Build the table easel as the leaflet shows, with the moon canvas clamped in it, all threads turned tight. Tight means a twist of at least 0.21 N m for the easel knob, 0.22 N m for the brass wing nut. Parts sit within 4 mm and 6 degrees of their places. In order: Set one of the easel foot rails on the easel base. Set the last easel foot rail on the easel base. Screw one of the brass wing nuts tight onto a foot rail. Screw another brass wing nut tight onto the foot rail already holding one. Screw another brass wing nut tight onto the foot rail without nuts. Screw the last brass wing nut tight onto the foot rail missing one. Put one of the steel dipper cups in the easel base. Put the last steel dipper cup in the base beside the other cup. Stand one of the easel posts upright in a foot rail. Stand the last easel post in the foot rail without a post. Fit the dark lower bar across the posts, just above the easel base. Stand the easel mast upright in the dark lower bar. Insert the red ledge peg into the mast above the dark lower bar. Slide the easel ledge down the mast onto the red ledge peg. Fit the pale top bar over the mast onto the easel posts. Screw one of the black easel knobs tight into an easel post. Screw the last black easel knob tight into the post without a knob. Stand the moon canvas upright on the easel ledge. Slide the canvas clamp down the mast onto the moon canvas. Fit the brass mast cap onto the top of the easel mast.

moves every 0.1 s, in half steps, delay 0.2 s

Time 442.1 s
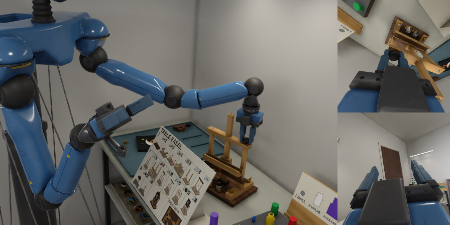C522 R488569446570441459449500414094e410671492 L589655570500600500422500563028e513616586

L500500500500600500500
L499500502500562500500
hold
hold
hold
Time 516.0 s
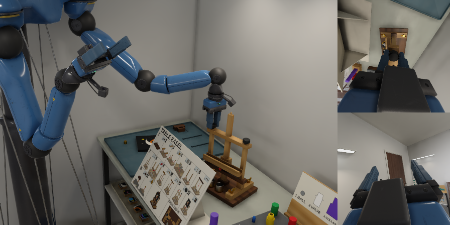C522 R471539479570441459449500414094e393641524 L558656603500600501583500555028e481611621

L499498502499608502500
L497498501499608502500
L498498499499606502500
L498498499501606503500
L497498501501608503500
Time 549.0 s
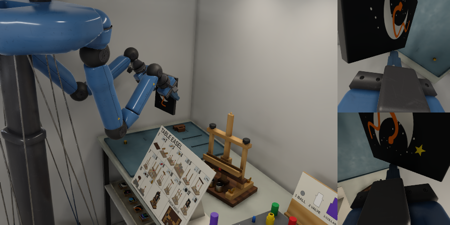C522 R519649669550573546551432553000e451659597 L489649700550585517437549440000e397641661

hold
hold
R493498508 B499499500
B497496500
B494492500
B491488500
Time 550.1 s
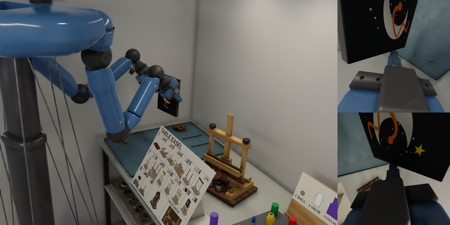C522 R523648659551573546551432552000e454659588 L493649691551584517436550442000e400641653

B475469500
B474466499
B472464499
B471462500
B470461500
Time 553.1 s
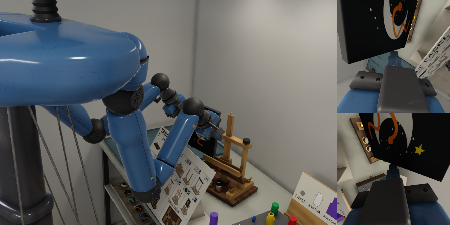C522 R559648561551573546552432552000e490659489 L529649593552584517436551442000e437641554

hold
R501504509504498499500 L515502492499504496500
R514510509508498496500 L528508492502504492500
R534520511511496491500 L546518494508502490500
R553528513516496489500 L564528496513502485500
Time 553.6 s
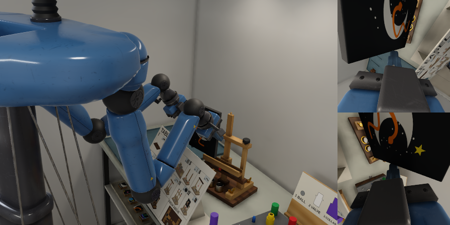C522 R560649562552572546551430551000e490659489 L530649593553583517437552443000e437641554

R561534514519498487500 L575532497514504482500
R563534514517498487500 L575532497514504482500
R548530514514498488500 L562528497511504485500
R532524511511498491500 L544522493508504490500
R514520509 L526518492504502493500
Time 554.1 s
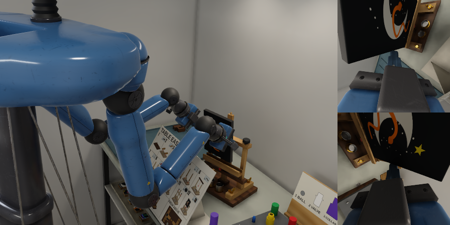C522 R577658563560559555542419541000e489660484 L546658595562574527444566450000e439640551

R500518506 L514516490
R494510506 L508510490
L506502489499504497500
R494500506
hold
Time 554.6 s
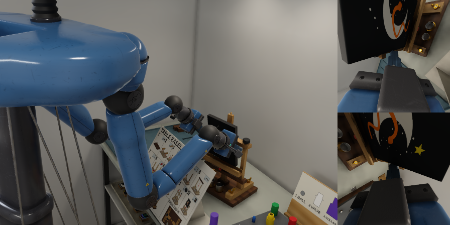C522 R580662564562555556539416539000e488660482 L550662595564571530446569452000e440639550

R494500506502496501500
hold
hold
R494498506502496501500 L504500487499500497500
R492498504503494499500 L501500484499500496500
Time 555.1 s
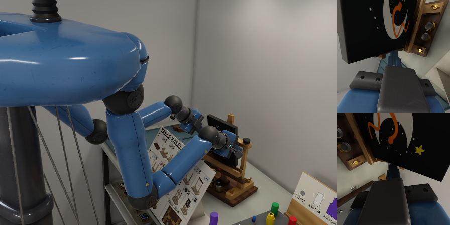C522 R580662564562555557539416539000e488660482 L550662595564571529446569453000e440639550

R493498502503494499500 L502500482499500496500
R493498502502494501500 L503500484499500497500
R492502504 L504502487
R494506506 L506504489
R493510508 L506508489
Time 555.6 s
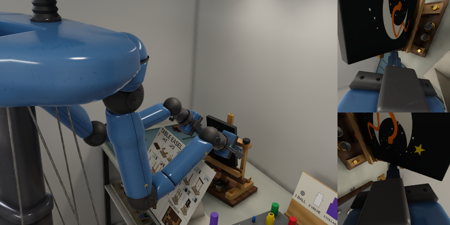C522 R580662563561554558537416539000e487660481 L549663594565570531448570451000e438641549

R493512508499496502500 L507510492496502499500
R493510508499496504500 L507506492496502501500
R495504509498498506500 L507500492495504503500
R497502510495498509500 L511500493492504504500
R500502513492496510500 L514500496489502507500
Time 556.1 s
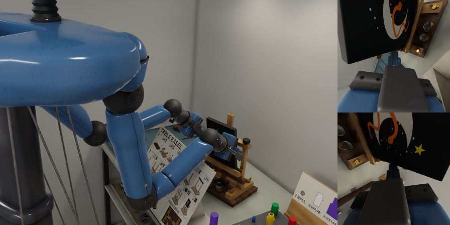C522 R580665563560555558538417540000e487661481 L549665594563571530447568450000e438641549

R503502516492496512500 L515500499489502509500
R503502516491498514500 L517498499488502511500
R501504515492498512500 L515502499489502509500
R499508515495496509500 L511506497492504506500
R496508511498496508500 L508508494492504504500
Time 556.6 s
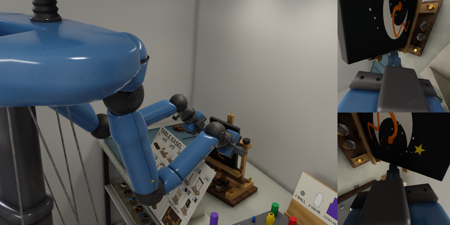C522 R582666565555565552546424547000e493659486 L551666596556579524441559444000e444635552

R495506509498498506500 L509504492
hold
L508502490498502499500
hold
hold
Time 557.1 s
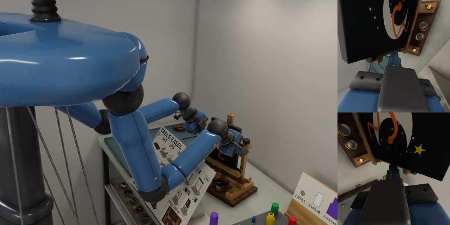C522 R583667566552569550548427549000e496658489 L552667596554582521439555443000e447631554

R496504505 L504502495
R499502502499498502500 L501502498
R502502501500500500500 L499502502498500499500
R505500497 L496502505
R507498492500502500500 L492500510501500498500
R509496492500504500500 L492498510
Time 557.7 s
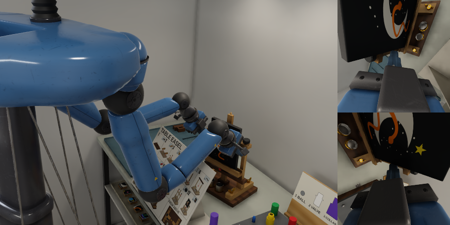C522 R583668566552569550548428549000e496658489 L552667597554582520439555442000e447631555

R506496496 L494498506
hold
hold
L500500500500498500500
hold
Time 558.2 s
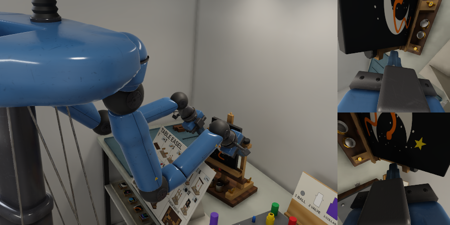C522 R585667564553569549549428548000e496658489 L551667599555581520440555442000e446632555

hold
R494492492 L492490499500500500540
R490482484 L484482499500500500540
R485468474503500499500 L472472501498500499540
R478454470508504501500 L462464507496496501540
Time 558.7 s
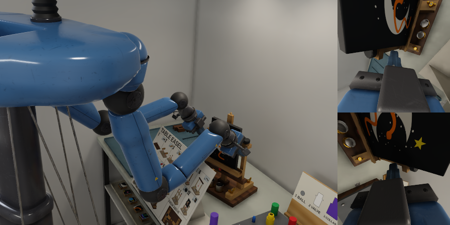C522 R585667564553569549549428548000e496658488 L550667599555581521440555442000e445633555

R475434479523510501500 L454472525491488501540
R473416493538516500500 L447490546484480503540
R470394503555520499500 L437504572477468505534
R465374510569522501500 L428514590473458506500
R461364510577520504500 L423516601470452507500
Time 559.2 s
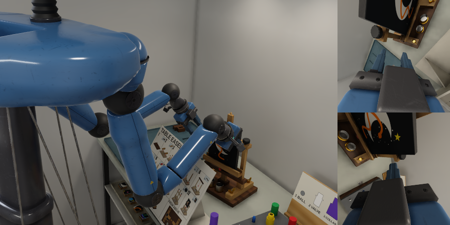C522 R579651558557560556552421532000e492659484 L539660604552583520445550433052e441636558

R460362508580516507500 L423516601470452507500
R460360506580510507500 L422514599474452508500
R460360506580504507500 L420514598476450509500
R458360505581498510500 L413514587476450509500
R459360503581492510500 L405514572480452508500
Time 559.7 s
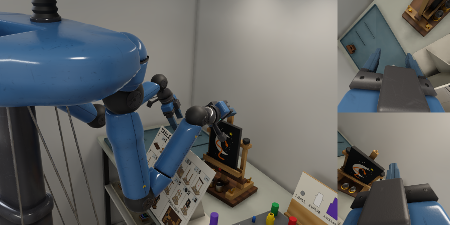C522 R569619560566521572556422471000e485661480 L520664628540590516475528407071e436632572

R457360503580486507500 L393514551482454509500
R453360502578482506500 L380512532484456510500
R456370498572478507500 L373510522487458508500
R461382498564478504500 L370512517487458508500
R471414499546482502500 L371512515488456511500
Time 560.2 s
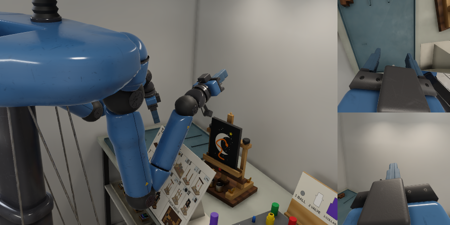C522 R558580561562470573565467431000e487660484 L494668648526596512518508402071e427632581

R483450501527488500500 L373512515490456511500
R494476500513494500500 L371512515490458511500
R498492499504498499500 L373512515491458510500
L382510514492460510500
L393508511494464511500
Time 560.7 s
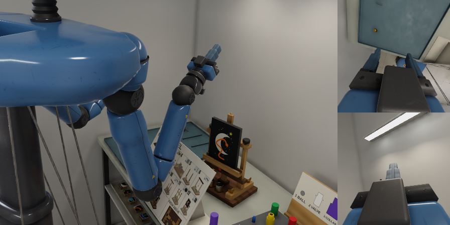C522 R550557561553442562576500435000e492658491 L454672653512599509560500420071e412640581

L424506509498474508500
L454504506499486504500
L480502502499494502500
L496500501499498502500
hold
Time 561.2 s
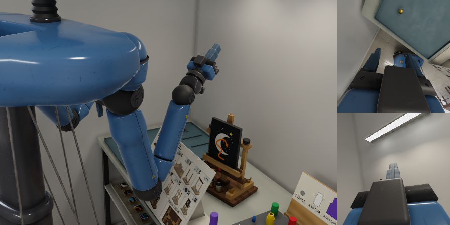C522 R550556561552441562576500436000e492658491 L430674656503600507580501439071e403642581

hold
B501501499
B502505494
B505512485
B510520473
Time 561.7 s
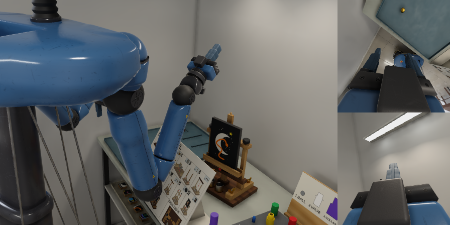C522 R550557560552442562576500435000e491658491 L429674656502600506580502441071e403642582

B514528461
B518535452
B521542444
B525547436
B527550430
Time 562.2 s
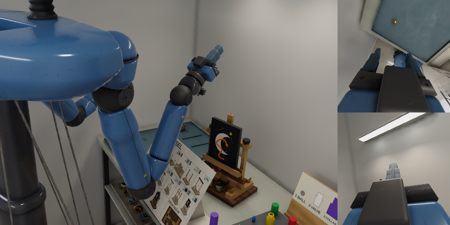C522 R551557556559441555568500427000e485658494 L443674665503600506573502432071e408642595

B529552426
B529553424
B530554423
B529553425
B528552428
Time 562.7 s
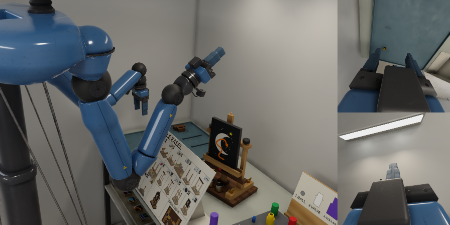C522 R552556547572442537546500411000e472658505 L477674681505600505552502414071e424642622

B526548432
B523544438
B520539445
B517533454
B513526464
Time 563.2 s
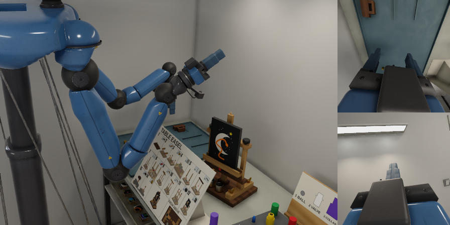C522 R551557538579442517521500402000e462658518 L514674687506600503527502404071e448642644

B508518475
B504509487
hold
hold
hold
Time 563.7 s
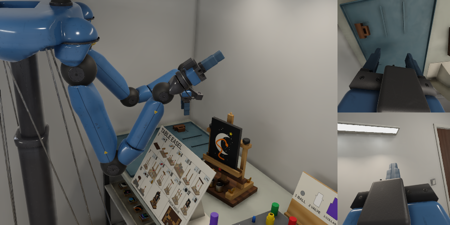C522 R550557534581442507508500400000e459658525 L532675687506600503515502401071e460642652

hold
hold
hold
hold
hold
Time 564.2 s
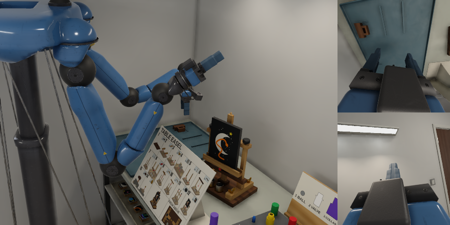C522 R549557532581442507509500400000e459658525 L531674686506600503515502401071e460642652

hold
hold
E506500
E527500
E559500
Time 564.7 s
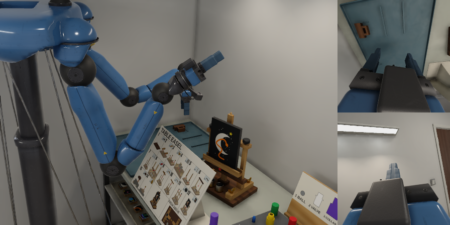C522 R549557533581442507508500400000e459658525 L531674686506600503515502401071e460642652

E593500
E618500
E630500
E627500
E609500
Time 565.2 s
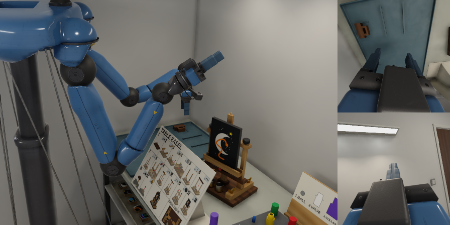C522 R549557533581442507509500400000e459658525 L531674686506600503515502401071e460642652

E577500
hold
hold
hold
hold
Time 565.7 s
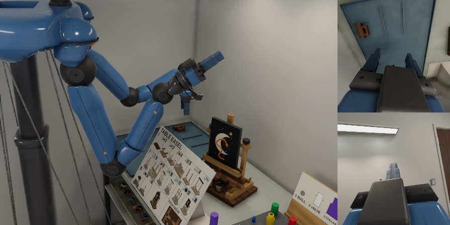C522 R549557533581442507509500400000e459658525 L531674686506600503515502401071e460642652

hold
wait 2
R500502500 L500502500
R500512500e500512500 L500512500e500514500
R498528499e502528501 L498528499e500530500
R500540500e500540500 L500540500e500540500
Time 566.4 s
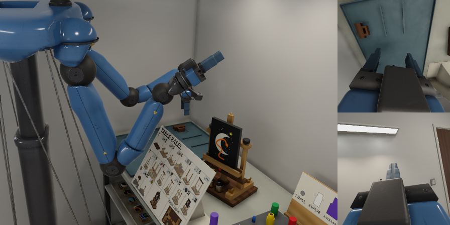C522 R549557533581442507508500400000e459658525 L532675686506600503515502401071e460642652

R500548500e492544498 L502548501e498542499
R500548500e492544498 L500548500e498542499
R500544500e496542500 L498544499e498542499
R500540500e500540500 L500538500e500540500
R498540499e500540500 L500538500e500540500
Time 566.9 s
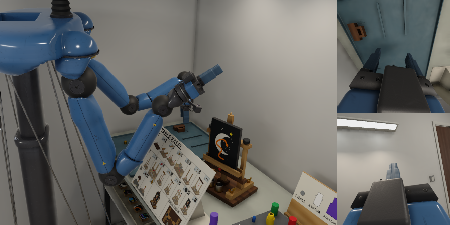C522 R549568533581442507509500400000e457669525 L531686686506600503515502401071e460653652

R500540500e500540500 L500538500e500540500
R500536500e502538501 L500538500e500540500
R500536500e502538501 L500538500e500538500
R498532499e506538501 L500532500e502538501
R500520500e514532502 L500520500e504532502
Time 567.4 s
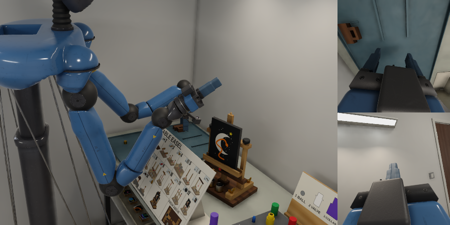C522 R549580533581442507508500400000e457680525 L531698686506600503515502401071e460664652

R500506500
hold
hold
hold
hold
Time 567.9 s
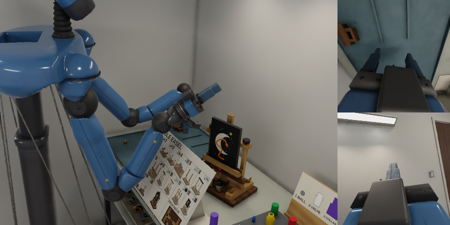C522 R549584533581442507509500400000e459686525 L532701686506600503515502401071e460670652

L498502514500498500500
L496506531499494502500
L493510558498490504500
L492516584497484503500
L490518603497480503500
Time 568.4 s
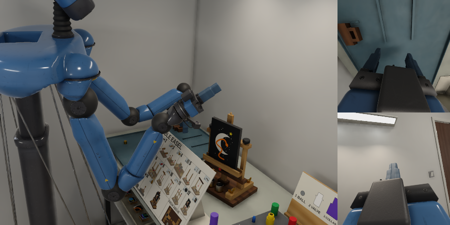C522 R549584533581442507509500400000e459686525 L531703691505600502518502402071e460669653

L487520613498480504500
L490518608498482504500
L490516592498484504500
L493518567501488503500
L497520540502492501500
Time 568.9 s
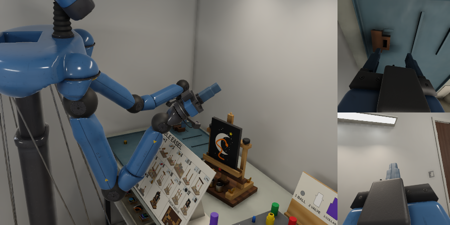C522 R549584533581442507509500400000e459686525 L528708719501600500535499406071e464658669

L499518517
L500514504
L500508500
hold
hold
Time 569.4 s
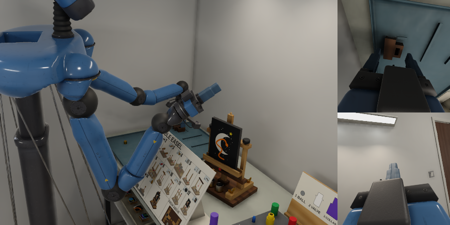C522 R549584533581442507509500400000e459686525 L527713727500600500540500408071e466651676

L500508500
L500516500
L501526503500498500500
L502532505
L502528505
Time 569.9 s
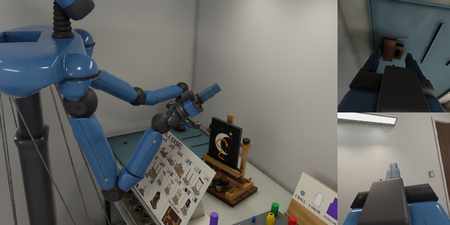C522 R549584533581442507509500400000e459686525 L527715727500600500540500408071e466650676

L501520503
hold
hold
hold
hold
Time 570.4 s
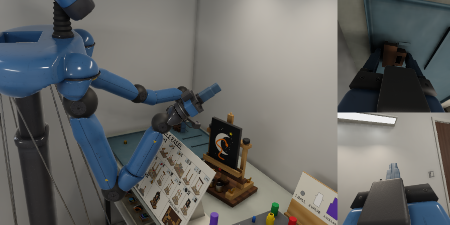C522 R549584533581442507509500400000e459686525 L528721728500600500540500408071e468647677

L500500500500500500460
L500500500500500500460
L500500500500500500460
hold
L498498499500500500460
L498498499500500500490
L500496500500500500490
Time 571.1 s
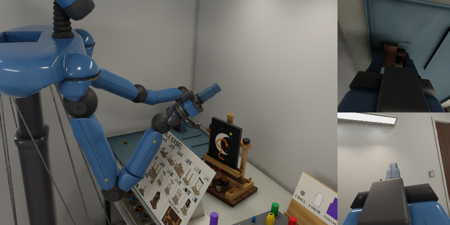C522 R549584533581442507509500400000e459686525 L528721728500600500540500408055e468647677

L502488501500500500490
L500476500
L500466500
L500466500
L498476499
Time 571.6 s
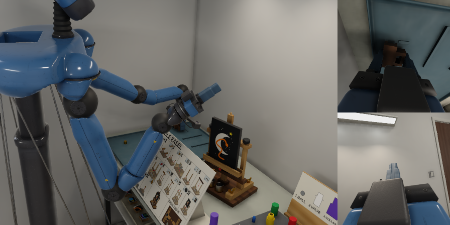C522 R549584533581442507509500400000e459686525 L528717728500600500540500408054e467648677

L498488499
hold
hold
hold
R498496499 L500496500
R498488499e500488500 L500486500e498490499
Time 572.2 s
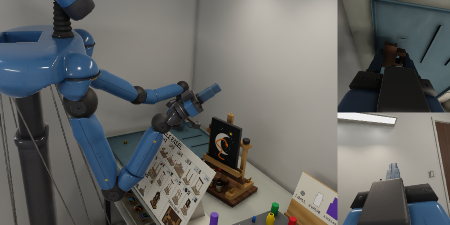C522 R549584533581442507509500400000e459686525 L528713728500600500540500408054e467649676

R498474499e498474499 L500474500e498476499
R498462499e500462500 L498462499e498466499
R498454499e506458501 L498452499e498462499
R498450499e511456501 L500450500e498462499
R500456500e506460501 L500456500e500462500
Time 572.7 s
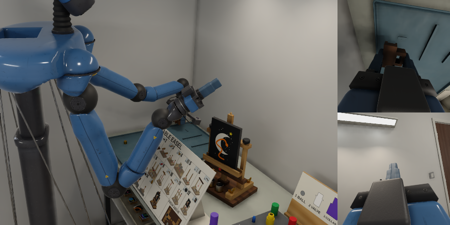C522 R549579533581442507509500400000e459681525 L528708728500600500540500408054e467644676

R500462500e498462499 L501464498e500462500
R500464500e496462500 L500462500e500462500
R498460499e498460499 L500460500e500462500
R498460499e500460500 L498458499e498462499
R498460499e500460500 L498460499e498462499
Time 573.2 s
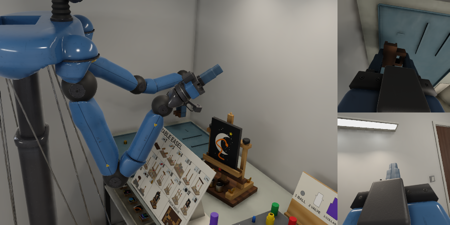C522 R549567533581442507509500400000e461670525 L528696728500600500540500408054e467634676

R500462500e500460500 L500462500e500462500
R500462500e498462499 L500462500e500462500
R500462500e498462499 L500462500e500462500
R500462500e498462499 L500462500e500462500
R498462499e500462500 L500460500e500462500
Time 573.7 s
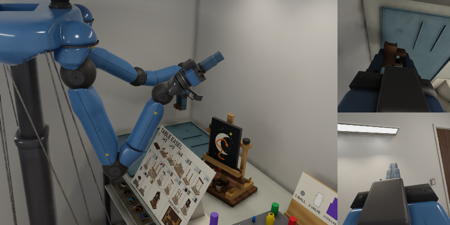C522 R549556533581442507509500400000e461659525 L528685728500600500540500408054e467623676

R498466499e494464499 L500464500e500462500
R500476500e486468498 L500476500e500464500
R500490500e487482499 Le500480500
Re496496500
hold
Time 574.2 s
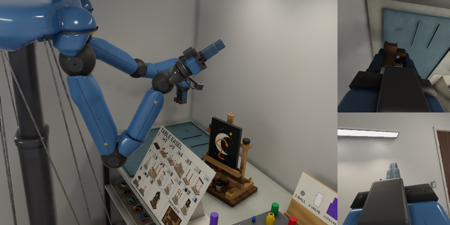C522 R549547533581442507508500400000e459649525 L528676728500600500540500408054e467612676

hold
L502492486500494500500
L509486467500488500500
L517478440500478500500
L524468414500468500500
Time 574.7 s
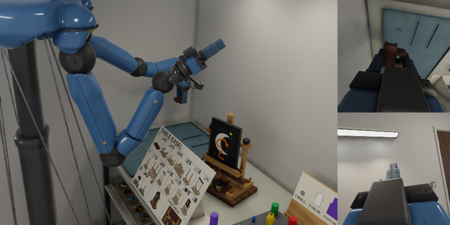C522 R549547533581442507508500400000e459648525 L528675728500600500541500409054e467612676

L531462395500462500500
L534458388500458500500
L535458386501456498500
L535458386500456496500
L535458386500456491500
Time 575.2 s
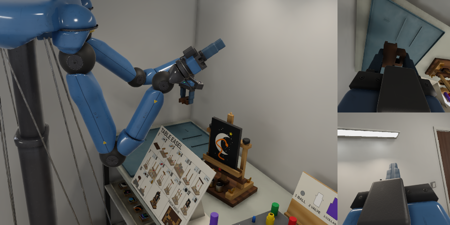C522 R549547533581442507508500400000e459648525 L535667703500600501568500426054e467622662

L538458385501456487500
L538460385500456485500
L539458386498456481500
L539458386495456482500
L538458385492458483500
